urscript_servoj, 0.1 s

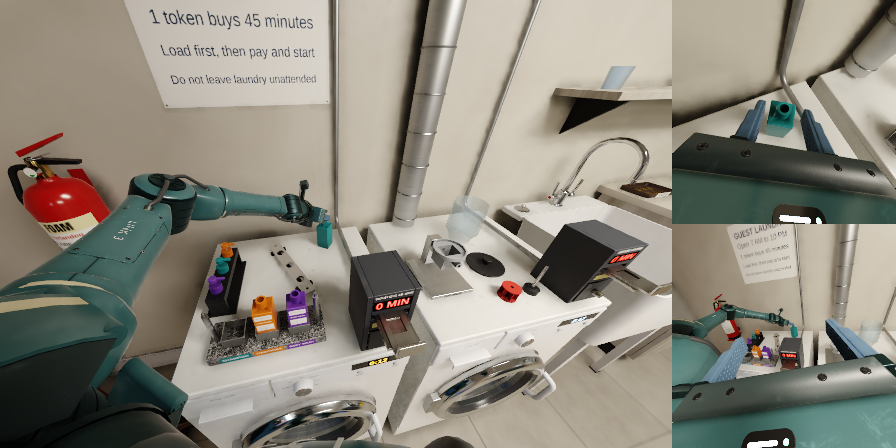R joints 12 55 62 143 -54 74 4, 250 -242 536, 59 80 -7, 81 -59 6, 110. L joints 90 45 -120 64 -127 17 60, 714 382 154, 80 1 -60, 2 -100 0, 50. Torso joints 499. Base. Head 25 34. Camera 110 37 593, 75 35 -56, 42 -91 0
servoj([0.2008, 0.9654, 1.0897, 2.4873, -0.9512, 1.2978, 0.0687]) # right
rq_move(0) # right
servoj([1.5632, 0.7795, -2.0940, 1.1131, -2.2218, 0.2981, 1.0539]) # left
rq_move(139) # left
set_torso([0.499])
set_base([0.000, 0.000, 0.0000])
set_head([0.4347, 0.6001])

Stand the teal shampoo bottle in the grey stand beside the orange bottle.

servoj([0.2008, 0.9645, 1.0897, 2.4875, -0.9511, 1.2981, 0.0681]) # right
servoj([1.5597, 0.7630, -2.0884, 1.0981, -2.2173, 0.3050, 1.0556]) # left
set_base([0.000, 0.000, -0.0001])
set_head([0.4324, 0.5998])
